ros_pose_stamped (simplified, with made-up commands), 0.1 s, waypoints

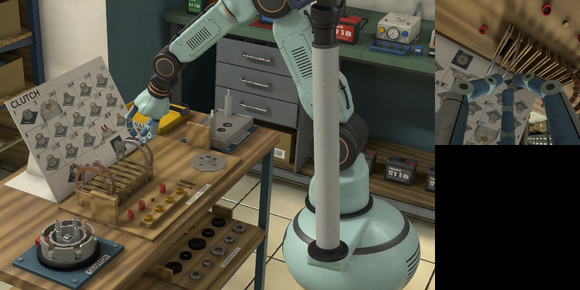R 527 30 167, 39 -1 -92, -1 100 -1, 16, tips 0 -16 147, 14 8 147, -14 8 146. Base. Camera -476 1502 1049, 41 -79 -46, -88 -47 3
pose: {position: {x: 0.5268, y: 0.0299, z: 0.1672}, orientation: {x: -0.004, y: 0.980, z: -0.006, w: 0.199}}
gripper: {position: 0.0165}
thumb: {thumb_x: 0.0000, thumb_y: -0.0161, thumb_z: 0.1470}
index: {index_x: 0.0144, index_y: 0.0083, index_z: 0.1467}
middle: {middle_x: -0.0136, middle_y: 0.0084, middle_z: 0.1461}
base: {forward: 0.0000, left: 0.0000, turn_left: 0.000}

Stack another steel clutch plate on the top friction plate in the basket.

pose: {position: {x: 0.5271, y: 0.0299, z: 0.1664}, orientation: {x: -0.003, y: 0.980, z: -0.003, w: 0.198}}
gripper: {position: 0.0167}
thumb: {thumb_x: 0.0000, thumb_y: -0.0153, thumb_z: 0.1470}
index: {index_x: 0.0142, index_y: 0.0085, index_z: 0.1469}
middle: {middle_x: -0.0132, middle_y: 0.0084, middle_z: 0.1460}
base: {forward: 0.0000, left: -0.0003, turn_left: -0.001}
